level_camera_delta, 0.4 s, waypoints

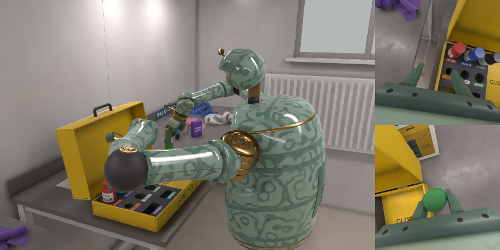R -93 528 1482, -39 90 17, 42 1 91, 41. L -229 486 960, -46 86 20, 40 0 92, 68. Base. Camera 667, 0 30 96, 100 1 0

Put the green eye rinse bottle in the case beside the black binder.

R494483442500500500484 L505494481500501500503 B500500500
